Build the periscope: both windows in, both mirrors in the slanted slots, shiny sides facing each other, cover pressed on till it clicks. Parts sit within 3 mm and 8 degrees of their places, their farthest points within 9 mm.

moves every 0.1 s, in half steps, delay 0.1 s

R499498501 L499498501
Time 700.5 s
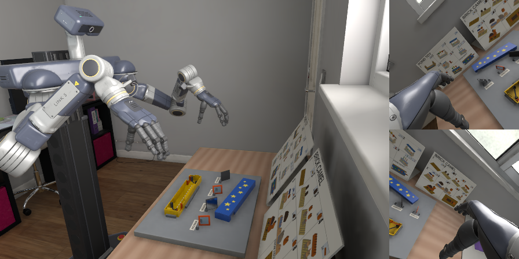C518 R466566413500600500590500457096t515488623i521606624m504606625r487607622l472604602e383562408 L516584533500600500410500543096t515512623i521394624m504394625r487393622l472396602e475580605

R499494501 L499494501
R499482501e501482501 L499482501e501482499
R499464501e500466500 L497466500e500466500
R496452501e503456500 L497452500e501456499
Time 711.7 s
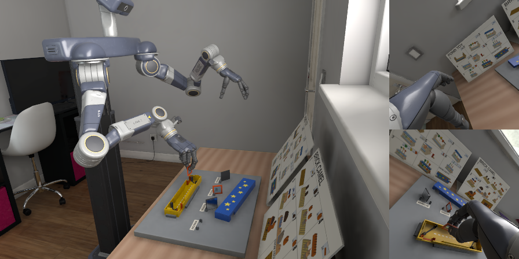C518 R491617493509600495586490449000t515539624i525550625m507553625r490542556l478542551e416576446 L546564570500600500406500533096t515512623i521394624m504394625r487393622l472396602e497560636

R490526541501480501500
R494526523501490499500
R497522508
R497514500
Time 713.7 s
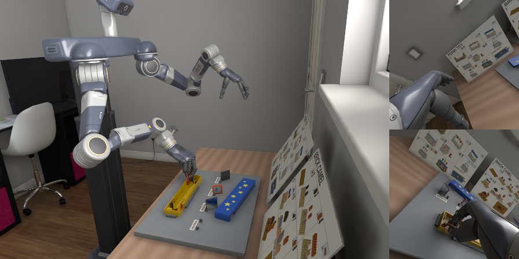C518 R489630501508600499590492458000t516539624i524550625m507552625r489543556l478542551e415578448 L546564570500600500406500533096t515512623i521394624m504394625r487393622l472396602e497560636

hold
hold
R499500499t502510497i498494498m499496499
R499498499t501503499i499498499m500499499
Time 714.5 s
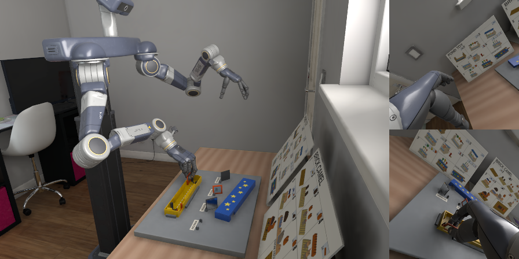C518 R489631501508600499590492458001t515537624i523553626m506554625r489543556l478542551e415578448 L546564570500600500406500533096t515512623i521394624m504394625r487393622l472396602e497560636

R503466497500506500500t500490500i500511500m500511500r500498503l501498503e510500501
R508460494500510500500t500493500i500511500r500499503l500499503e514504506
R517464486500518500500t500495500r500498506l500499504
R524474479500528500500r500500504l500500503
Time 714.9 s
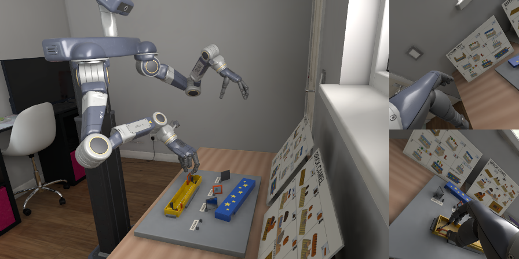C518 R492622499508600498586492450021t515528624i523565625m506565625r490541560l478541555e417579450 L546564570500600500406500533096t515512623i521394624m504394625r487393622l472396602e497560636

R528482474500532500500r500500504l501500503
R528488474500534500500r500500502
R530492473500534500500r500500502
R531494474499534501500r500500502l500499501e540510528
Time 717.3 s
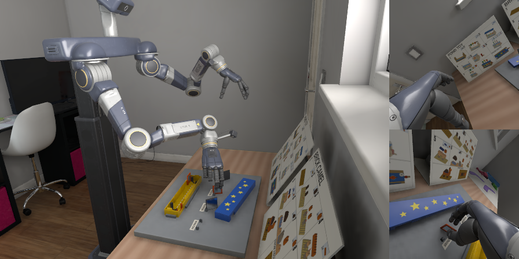C518 R517630477501600493509493401015t515532624i523561625m506562625r490540566l479539559e446582470 L546564570500600500406500533096t515512623i521394624m504394625r487393622l472396602e497560636

Rt500504500i500495500m500495500
R499500501t500505500i500494500m500495500
Rt500505500i500494500m500495500
R497500500t499505500i500494500m500495500
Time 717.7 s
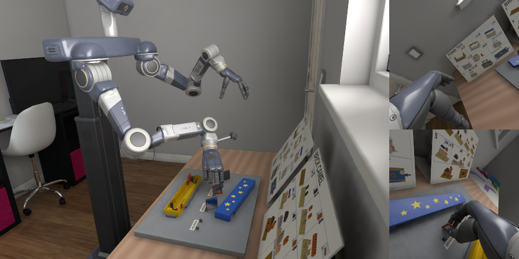C518 R517632477501600493509493401003t516537625i524555626m506556625r490540566l479539559e445582471 L546564570500600500406500533096t515512623i521394624m504394625r487393622l472396602e497560636

Rt499505500m500495500
Rt500505498i499497498m500498499
Rt501511495i498495497m499497497r500500497l500500498
Rt502515494i498494497m499495496
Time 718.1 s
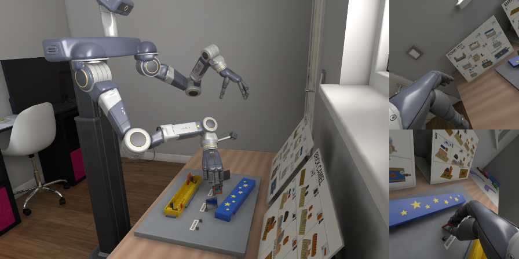C518 R517632477501600493509493401000t515539625i524552626m507553626r490540566l479539559e445582471 L546564570500600500406500533096t515512623i521394624m504394625r487393622l472396602e497560636

R497496500r500500497l501500497
R497484500i499493497m500494497r500500497
R497470497l501501498
R489462492500492500500r500500497l500500498
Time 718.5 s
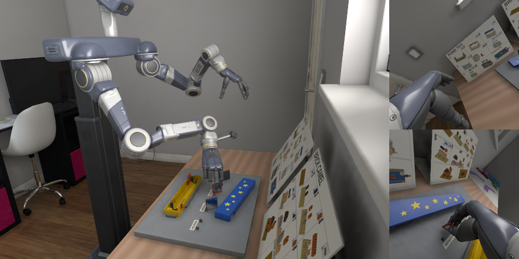C518 R517629477501600493509493401000t515541624i524552625m507553625r490540561l479540556e445582470 L546564570500600500406500533096t515512623i521394624m504394625r487393622l472396602e497560636

R477460483500482500500
R469468475500474500500r500501497l500500498
R462476470500470500500e439508459
R460484469499466499500r500501498l500501498e431508459
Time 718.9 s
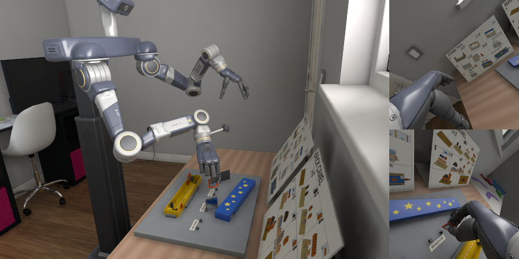C518 R512622473502600493524493403000t515541624i524552625m507553625r490540559l479540553e439583465 L546564570500600500406500533096t515512623i521394624m504394625r487393622l472396602e497560636

R459488470499466499500
R459490470500466500500
R460492469500466500500r500501499l500501499
R460494469500466500500
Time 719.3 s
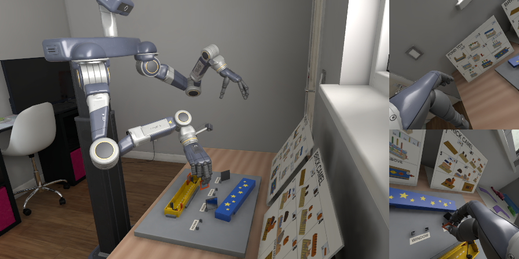C518 R502619466505600494552492415000t515541624i524552625m507553625r490541557l478541552e417585457 L546564570500600500406500533096t515512623i521394624m504394625r487393622l472396602e497560636

R460496469499464499500e416484471
R459496468499464499500t502513495r499501499e415474466
R457498469500466500500e416466468
R457500469500466500500e421458469
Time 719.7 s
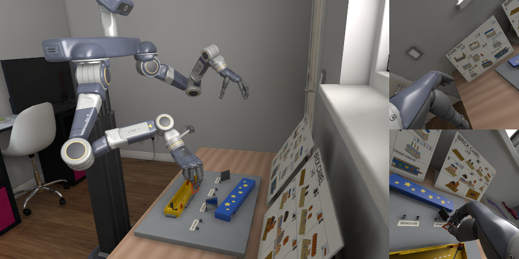C518 R494619459507600494573491432000t515541624i524552625m507553625r490542556l478542551e398580450 L545564570500600500406500533096t515512623i521394624m504394625r487393622l472396602e497560636

R459502468500466500500e425448468
R462504470500468500500e431442468
R465506473500468500500e441442475
R467508476500474500500e452448480
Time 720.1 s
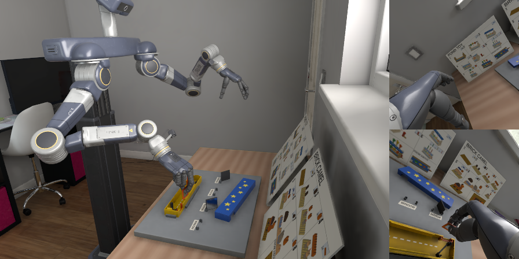C518 R486620453508600496588491453000t515541624i524552625m507553625r489542556l478542551e382568444 L545564570500600500406500533096t515512623i521394624m504394625r487393622l472396602e497560636

R474510480500480497500e466456486
R484516490501488499500
R492520497500496500500
R497512500
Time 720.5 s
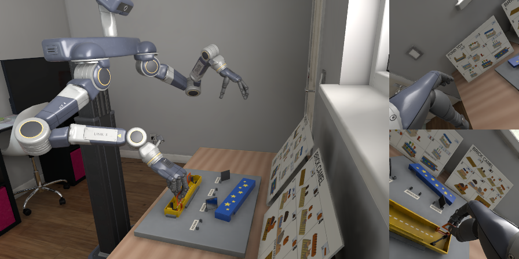C518 R482623450509600497592490462000t515541624i524552625m507553625r489542556l478542551e377562442 L545564570500600500406500533096t515512623i521394624m504394625r487393622l472396602e497560636

hold
hold
R500504503499500501500
R500510506500500503500
R500512506500500503500
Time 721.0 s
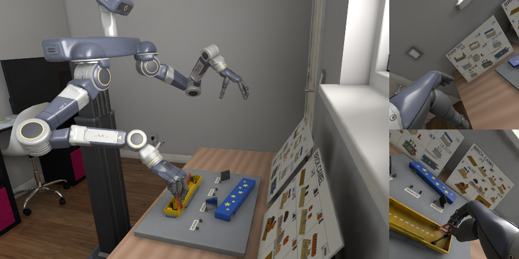C518 R482624450509600496592490462000t515541624i524552625m507553625r489542556l478542551e377563443 L545564570500600500406500533096t515512623i521394624m504394625r487393622l472396602e497560636

R500514503
R499516501
R497518500
R497516500
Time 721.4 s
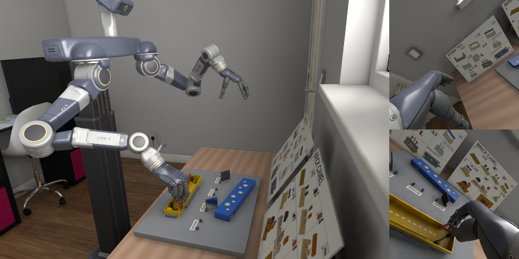C518 R482628451507600496592492462000t515541624i524552625m507553625r489542556l478542551e378565443 L546564570500600500406500533096t515512623i521394624m504394625r487393622l472396602e497560636

R499514501
R499508501
hold
hold
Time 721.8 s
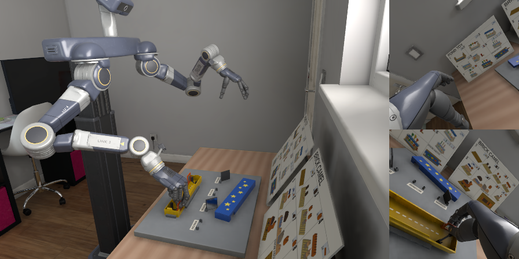C518 R482631451508600496592492462000t515541624i524552625m507553625r489542556l478542551e378566445 L545564570500600500406500533096t515512623i521394624m504394625r487393622l472396602e497560636

Rt502507498i499496499m499497499
R497498500t500499500i500499500m500499500
Rt500498500i500501500m500501500
Rt500498500i500503500m500503500
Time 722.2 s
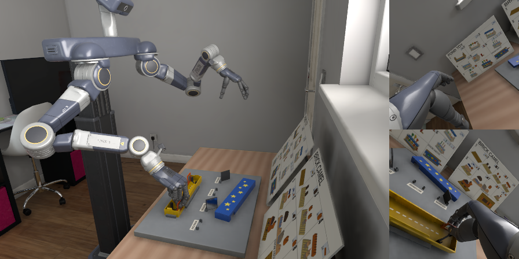C518 R482631451507600496592492462000t515538624i524553626m507554625r489542556l478542551e378566444 L546564570500600500406500533096t515512623i521394624m504394625r487393622l472396602e497560636

R499490501t500497500i500504500m500504500
R501478501t500493500i500510500m500508500r500499502l500499501
R507464501500506500500t500491500i500510500m500509500r501497503l500500503
R514458503500514500500m500507500r500499506l500499504
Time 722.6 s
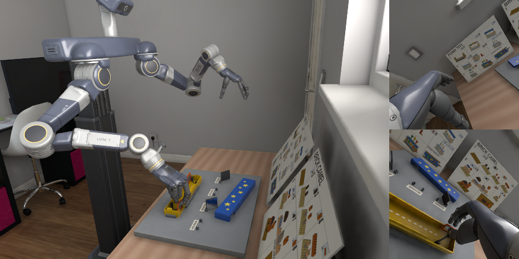C518 R482628451507600496592492462011t515534624i524560625m507560625r490542557l478541552e378565444 L545564570500600500406500533096t515512623i521394624m504394625r487393622l472396602e497560636

R527464504500524500500r500499504
R535476504500532500500i499502500l501498504
R541484507500534500500t500499500r500500502e567548515
R542490506500536500500r500500502l501499503e574542517
